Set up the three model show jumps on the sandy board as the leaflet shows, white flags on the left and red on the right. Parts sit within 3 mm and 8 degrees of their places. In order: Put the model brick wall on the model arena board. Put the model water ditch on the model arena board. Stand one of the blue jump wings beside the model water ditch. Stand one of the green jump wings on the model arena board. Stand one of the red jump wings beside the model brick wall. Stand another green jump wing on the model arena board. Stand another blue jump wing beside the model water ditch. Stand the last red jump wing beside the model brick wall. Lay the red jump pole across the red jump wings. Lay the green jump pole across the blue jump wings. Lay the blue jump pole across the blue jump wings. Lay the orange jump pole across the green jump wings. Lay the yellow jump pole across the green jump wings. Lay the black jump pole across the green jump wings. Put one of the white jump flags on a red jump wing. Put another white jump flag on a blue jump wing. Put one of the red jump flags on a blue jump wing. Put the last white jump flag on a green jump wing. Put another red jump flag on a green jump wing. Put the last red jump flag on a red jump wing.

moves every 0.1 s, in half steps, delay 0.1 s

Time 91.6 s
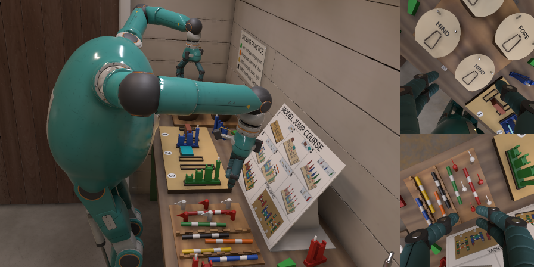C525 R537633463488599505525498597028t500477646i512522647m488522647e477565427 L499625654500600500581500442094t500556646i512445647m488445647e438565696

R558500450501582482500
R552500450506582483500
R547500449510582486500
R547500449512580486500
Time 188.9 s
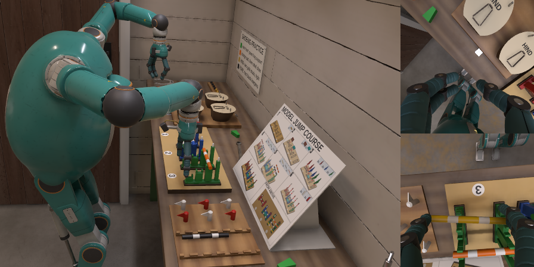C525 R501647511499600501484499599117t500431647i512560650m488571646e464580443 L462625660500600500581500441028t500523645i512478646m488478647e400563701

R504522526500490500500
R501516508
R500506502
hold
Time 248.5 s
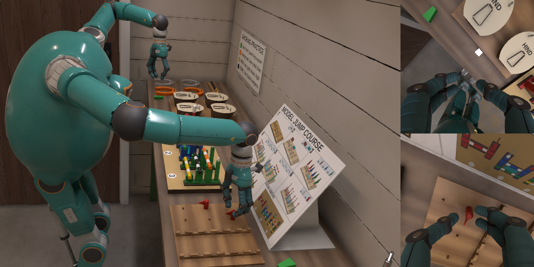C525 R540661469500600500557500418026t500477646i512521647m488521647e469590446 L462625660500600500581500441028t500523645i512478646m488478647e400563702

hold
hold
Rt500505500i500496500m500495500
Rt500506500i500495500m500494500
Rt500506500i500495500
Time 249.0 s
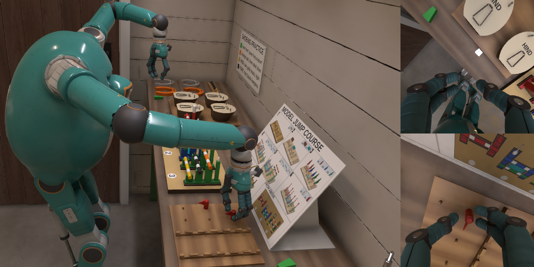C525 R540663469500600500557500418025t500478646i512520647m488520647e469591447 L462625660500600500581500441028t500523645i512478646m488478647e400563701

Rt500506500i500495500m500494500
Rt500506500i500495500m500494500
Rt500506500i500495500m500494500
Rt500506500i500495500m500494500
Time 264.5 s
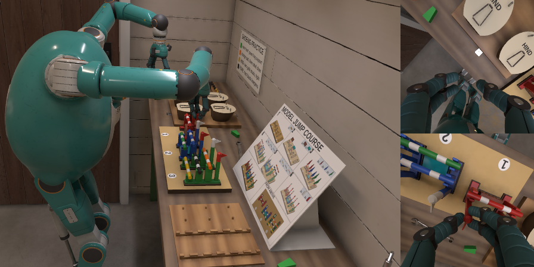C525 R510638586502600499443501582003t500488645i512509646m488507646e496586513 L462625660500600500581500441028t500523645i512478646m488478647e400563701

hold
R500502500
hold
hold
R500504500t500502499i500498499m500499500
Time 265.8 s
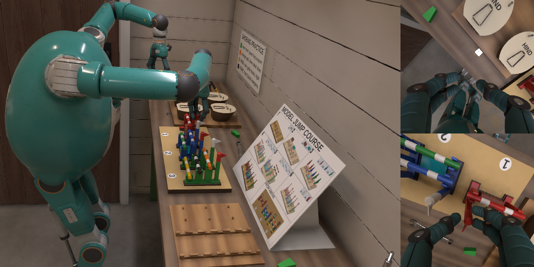C525 R510639586502600500443501582021t500479645i512517646m488517646e496587513 L462625660500600500581500441028t500523645i512478646m488478647e400563701

R508408467500516500500i500514500
R509402450500524502500m500506500e497444462
R512404440500532502500e491426451
R513408436500534502500e485426448
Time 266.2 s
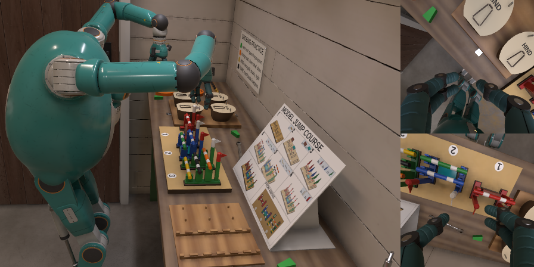C525 R512620579501600500453501588058t500461645i512537647m488537646e496577507 L462625660500600500581500441028t500523645i512478646m488478647e400563701

R513410436500534502500e479426450
R512420440500530502500e478436457
R509434448500522502500e479448465
R508454458498514500500e480458472
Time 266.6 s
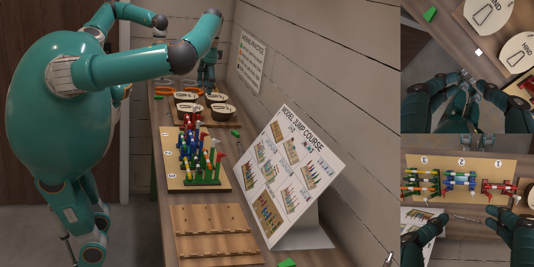C525 R514601565500600500476500597060t500461645i512538646m488537646e492561496 L462625660500600500581500441028t500523645i512478646m488478647e400563701

R506474471498510500500e487476480
R504490485500504500500e494492489
hold
hold
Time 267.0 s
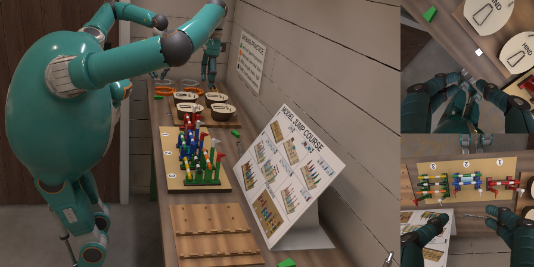C525 R516594559500600500484500599060t500461645i512538646m488537646e489555491 L462625660500600500581500441028t500523645i512478646m488478647e400563702

hold
hold
R500500500
hold
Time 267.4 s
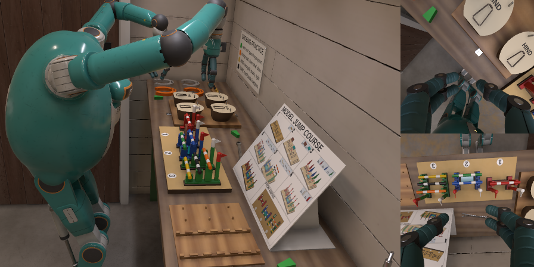C525 R516594559500600500484500599060t500461645i512538646m488537646e489555491 L462625660500600500581500441028t500523645i512478646m488478647e400563701

hold
hold
hold
hold
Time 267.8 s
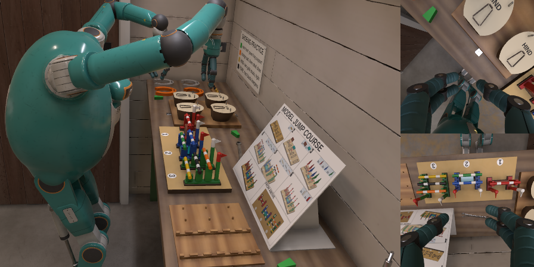C525 R516594559500600500484500599060t500461645i512538646m488537646e489555491 L462625660500600500581500441028t500523645i512478646m488478647e400563701

hold
hold
hold
hold
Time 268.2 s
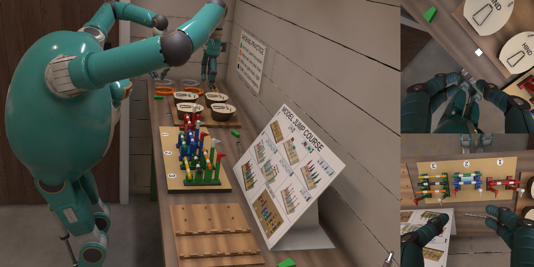C525 R516594559500600500484500599060t500461645i512538646m488537646e489555491 L462625660500600500581500441028t500523645i512478646m488478647e400563701

done
